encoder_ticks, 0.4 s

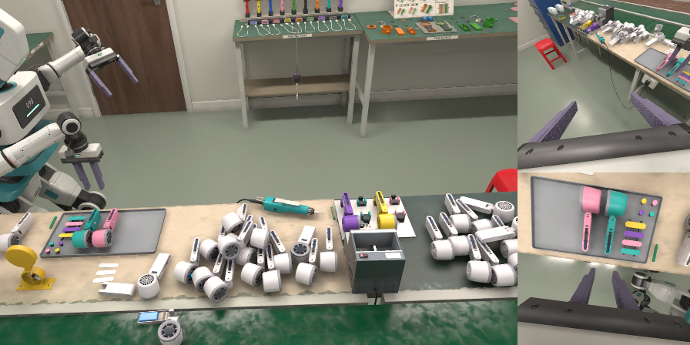R joints 98 56 -83 94 -84 103 -52, 477 -318 868, 0 0 -100, -100 -3 0, 40. L joints 107 50 -70 117 89 -78 38, 494 112 1043, 59 -38 -71, -54 -84 0, 128. Torso joints 204. Base. Camera 1165 -1407 1752, -7 79 -61, 100 4 -6
3166,2686,1098,3122,1089,3218,1453,40,3271,2620,1252,3378,3056,1157,2484,128,204,0,0,2048

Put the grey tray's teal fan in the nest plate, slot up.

3163,2702,1097,3118,1081,3218,1431,40,3271,2619,1252,3377,3057,1157,2484,128,204,0,0,2048
